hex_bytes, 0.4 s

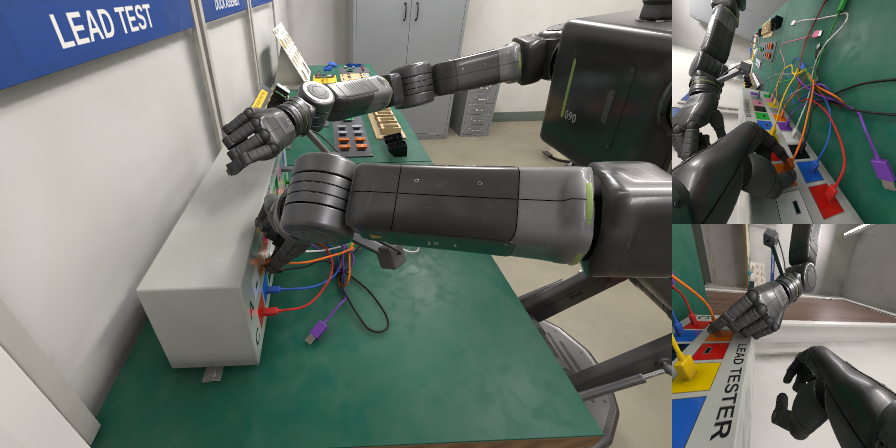R -172 233 481, -80 41 -43, 23 -45 -87, 6, tips 17 31 106, 18 62 108, 6 43 74, -10 40 66, -21 39 59. L -99 335 399, -55 83 7, -10 2 -99, 2, tips 17 -34 124, 17 -58 125, 6 -45 63, -10 -43 56, -22 -42 51. Base. Camera 431, -1 56 83, 100 2 0

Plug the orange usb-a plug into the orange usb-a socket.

800800800800800800EFB8008008008008008008008008008008008008008008007E9805816800800800FFF800800800800800800800800800800800800800800800800800800
